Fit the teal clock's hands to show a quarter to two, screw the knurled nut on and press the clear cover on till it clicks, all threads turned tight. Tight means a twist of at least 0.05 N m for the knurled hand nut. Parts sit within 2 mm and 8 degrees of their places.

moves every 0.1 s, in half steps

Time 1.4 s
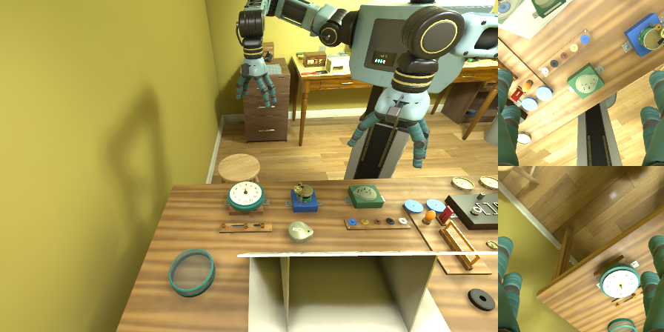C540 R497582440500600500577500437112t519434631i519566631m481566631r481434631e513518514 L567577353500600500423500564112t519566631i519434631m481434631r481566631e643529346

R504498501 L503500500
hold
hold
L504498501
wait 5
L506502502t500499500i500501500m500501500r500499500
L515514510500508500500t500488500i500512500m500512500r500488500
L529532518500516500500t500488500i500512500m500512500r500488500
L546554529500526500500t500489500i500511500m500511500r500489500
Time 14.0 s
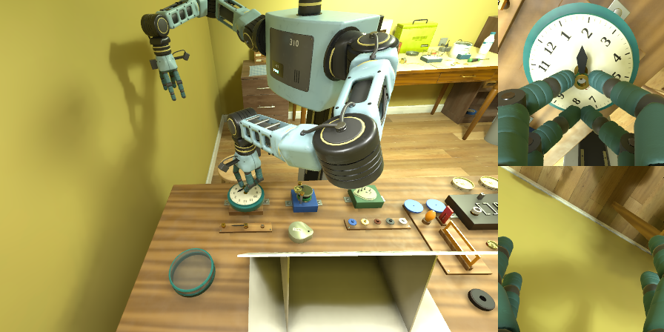C540 R417582469500600500550500413112t519434631i519566631m481566631r481434631e458518533 L488629382500600500440500580009t519513631i519488631m481493631r481506631e533556323

L503510500
L503510500
L502510501
L503510500
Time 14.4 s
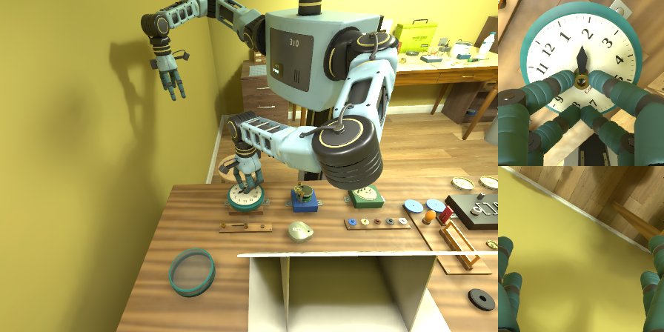C540 R417582469500600500550500413112t519434631i519566631m481566631r481434631e458518533 L488631382500600500440500580009t519513631i519488631m481493631r481506631e533557323

L503510500
L503510500
hold
hold
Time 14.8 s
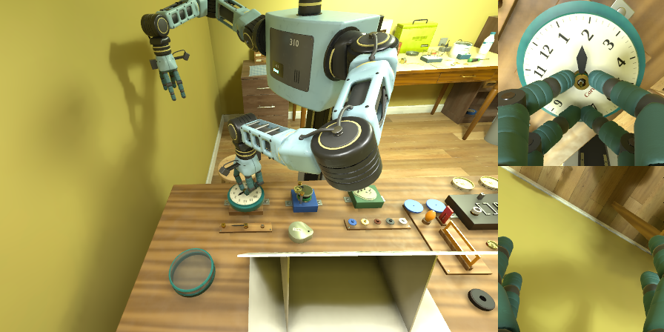C540 R417582469500600500550500413112t519434631i519566631m481566631r481434631e458518533 L488632382500600500440500580009t519513631i519488631m481493631r481506631e533558323

hold
L503500500
hold
hold
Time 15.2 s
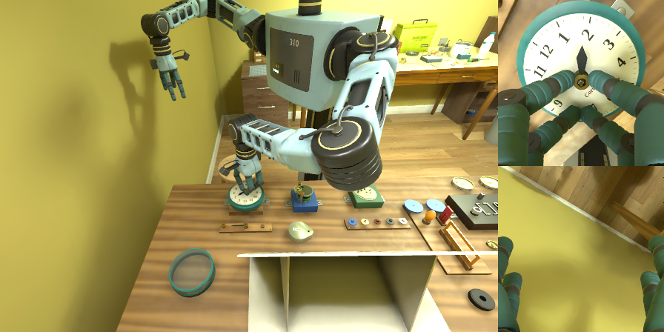C540 R417582469500600500550500413112t519434631i519566631m481566631r481434631e458518533 L488633382500600500440500580009t519513631i519488631m481493631r481506631e533558323

L504502498
hold
hold
hold
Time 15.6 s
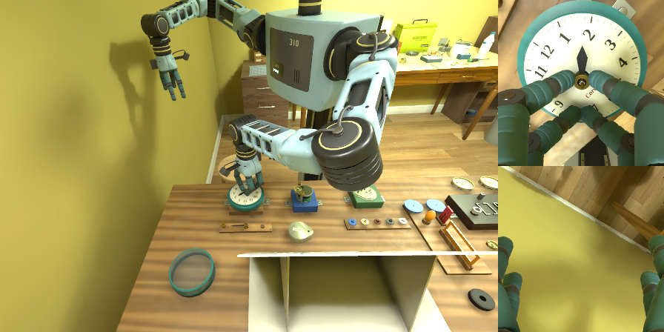C540 R417582469500600500550500413112t519434631i519566631m481566631r481434631e458518533 L488633382500600500440500580009t519513631i519488631m481493631r481506631e533558323

Lt500498499i500504499m500503499r500497499
Lt500499500i500501500m500501500r500499500
Lt500501500i500499500m500499500r500501500
Lt500503500i500497500m500497500r500503500
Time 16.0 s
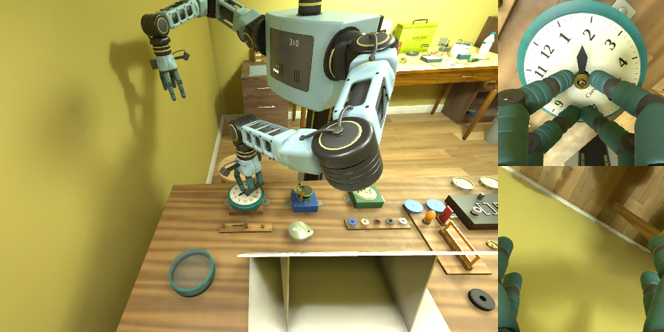C540 R417582469500600500550500413112t519434631i519566631m481566631r481434631e458518533 L489633382500600500440500580012t519515631i519486631m481492631r481507631e533558323

Lt500505500i500495500m500495500r500505500
Lt500506500i500494500m500490500r500510500
Lt500503500i500497500
hold
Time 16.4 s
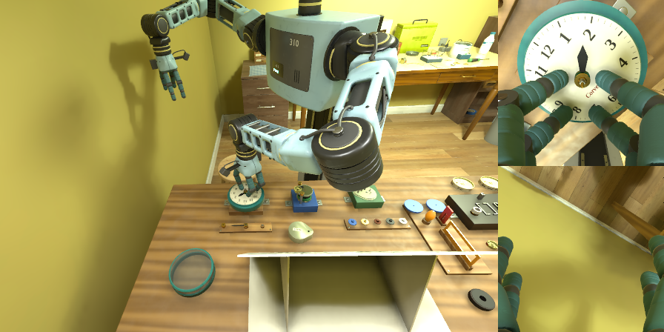C540 R417582469500600500550500413112t519434631i519566631m481566631r481434631e458518533 L489633382500600500440500580022t519520631i519482631m481484631r481516631e533558323

L503496500t500499500
L503478500
L501460496500504500500t500499500
L503454474500514500500t500499500
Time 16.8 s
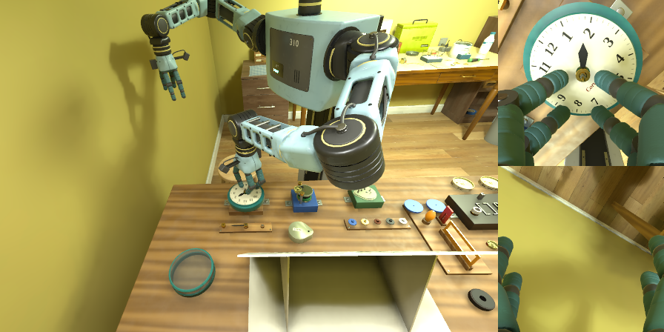C540 R417582469500600500550500413112t519434631i519566631m481566631r481434631e458518533 L488629381500600500441500581021t519519631i519482631m481482631r481518631e534556323

L506460451500528500500
L507476427500542500500
L508490412500550500500
L506498405500554500500
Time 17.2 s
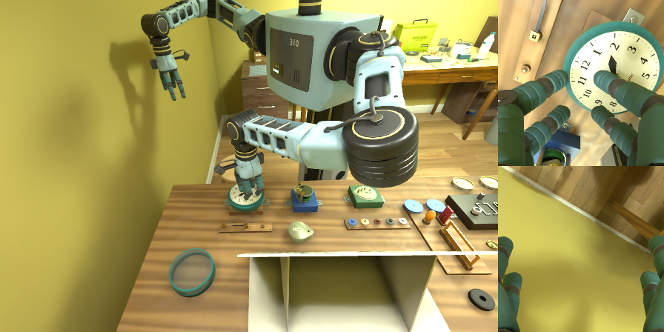C540 R417582469500600500550500413112t519434631i519566631m481566631r481434631e458518533 L489625369500600500464500593020t519518631i519482631m481482631r481518631e542551318

L507506407500554500500
L504526417500552500500
L505546435500548500500
L504560460497536500500
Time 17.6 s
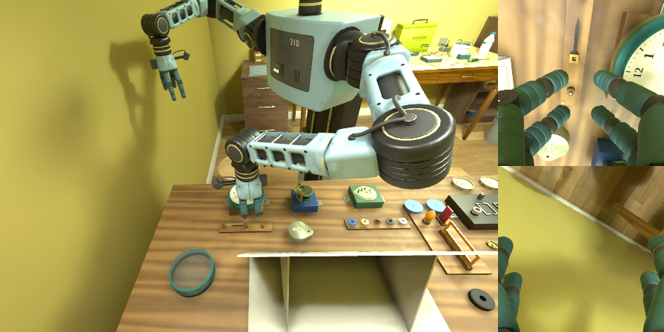C540 R417582469500600500550500413112t519434631i519566631m481566631r481434631e458518533 L490630355500600501494499600020t519518631i519482631m481482631r481518631e551550316

L503560480497524500500
L502542494499514502500
hold
hold
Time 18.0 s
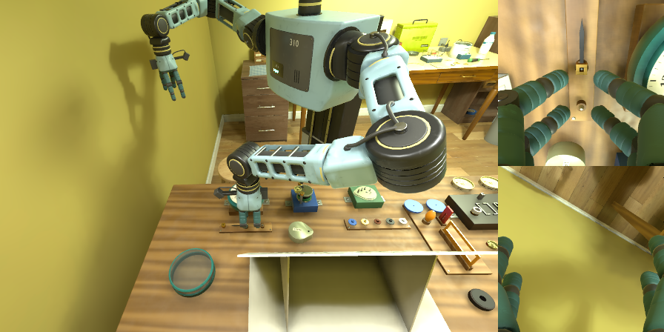C540 R417582469500600500550500413112t519434631i519566631m481566631r481434631e458518533 L490637353500600500502500600020t519518631i519482631m481482631r481518631e551553317

hold
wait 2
L500498500
hold
hold
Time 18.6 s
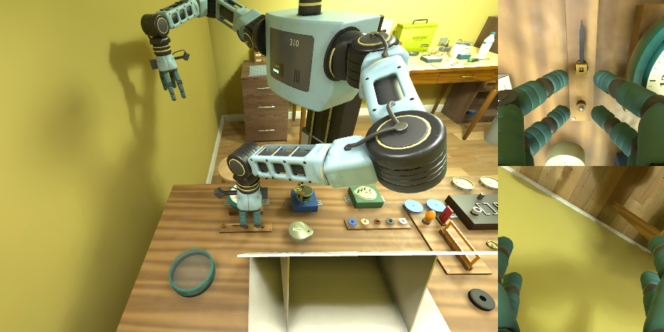C540 R417582469500600500550500413112t519434631i519566631m481566631r481434631e458518533 L490637353500600500502500600020t519518631i519482631m481482631r481518631e551553317

hold
L502512501500498500500
L502526501e488504503
L502532501
L500528500
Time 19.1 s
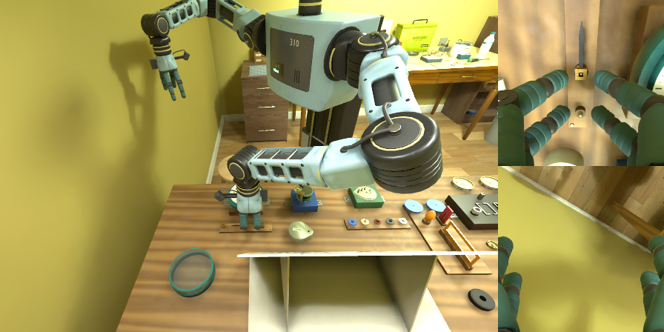C540 R417582469500600500550500413112t519434631i519566631m481566631r481434631e458518533 L490640353500600500501500600020t519518631i519482631m481482631r481518631e549553317

L502518501
hold
hold
Lt500495500i500506500m500505500r500495500
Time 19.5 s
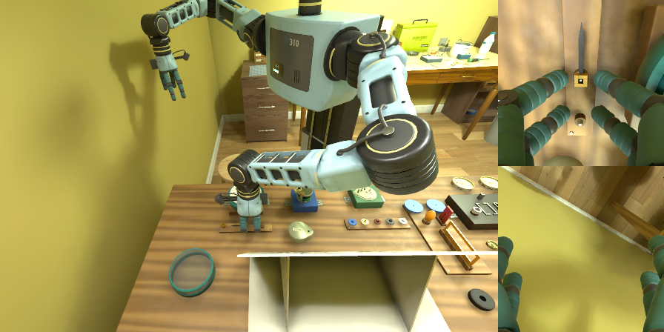C540 R417582469500600500550500413112t519434631i519566631m481566631r481434631e458518533 L489643353500600500501500600020t519518631i519482631m481482631r481518631e549554317

hold
Lt500494500i500506500m500505500r500495500
Lt500494500i500506500m500505500r500495500
Lt500494500i500501500m500505500r500495500
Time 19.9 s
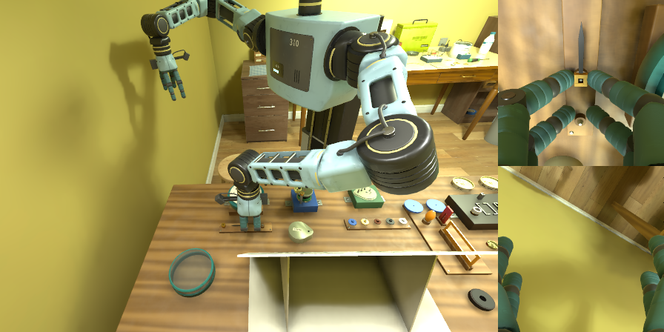C540 R417582469500600500550500413112t519434631i519566631m481566631r481434631e458518533 L490642353500600500501500600009t519512632i519487632m481488631r481512631e549554317

Lt500500499m500505500r500495500
Lm500505500r500495500
Lm500505500r500495500
Lt500494499i500507498m500503498r500497498
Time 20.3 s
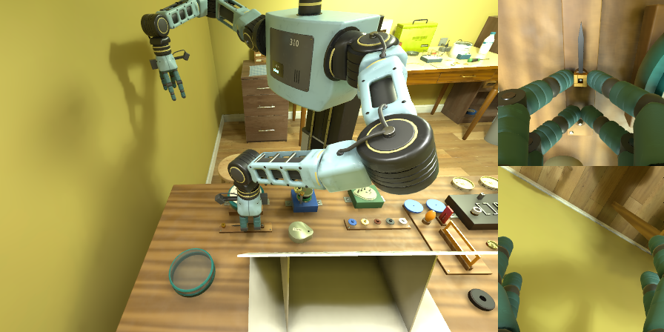C540 R417582469500600500550500413112t519434631i519566631m481566631r481434631e458518533 L489642353500600500501500600010t519512631i519487632m481493631r481507631e549554317

Lm500503498r500497498
Lt500494499
Li500506497
Li500507497
